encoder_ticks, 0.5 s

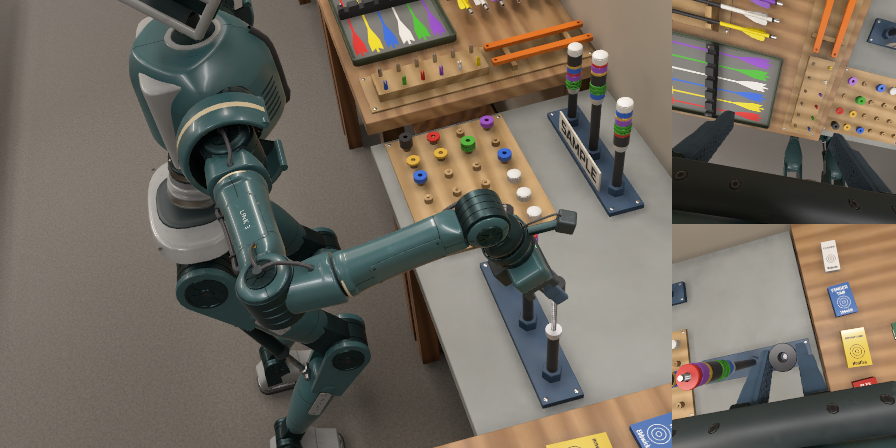R joints 96 90 -83 89 -90 74 -2, 461 -568 1026, 49 0 -87, 0 -100 0, 28. L joints 136 38 -123 69 -57 102 -156, 507 303 1176, 0 0 -100, 0 -100 0, 110. Torso joints 362. Base. Camera 139 -1327 2049, 3 70 -72, 97 -20 -16
3144,3075,1099,3056,1030,2889,2029,28,3598,2480,650,2834,1399,3203,274,110,362,0,0,2048

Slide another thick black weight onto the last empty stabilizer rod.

3080,3090,1058,3072,1033,2783,2029,17,3598,2480,650,2834,1399,3203,274,110,362,0,0,2048
